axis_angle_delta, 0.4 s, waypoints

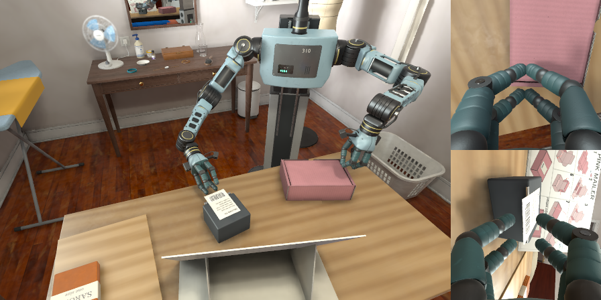R 681 -264 867, 72 62 -31, 23 20 95, 24, tips 19 -20 131, 19 20 131, -19 20 131, -19 -20 131. L 553 199 931, 4 -20 -98, -98 -22 1, 0, tips 19 6 130, 19 -6 131, -19 -8 131, -19 5 131. Base. Camera 1327 -73 1520, -79 -17 -60, -19 98 -2

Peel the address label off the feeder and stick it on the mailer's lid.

right position: 2.3 2.0 -1.1; rotation: -0.60 0.41 -0.69 0.4; gripper: 2.4; thumb: 0.0 0.0 0.0; index: 0.0 0.0 0.0; middle: 0.0 -0.1 0.0; ring: 0.0 0.1 0.0
left position: 0.0 0.0 0.0; thumb: 0.0 -0.2 -0.1; index: 0.0 0.4 -0.1; middle: 0.0 0.3 -0.2; ring: 0.0 -0.4 -0.2
base: 0.0 0.0 0.0
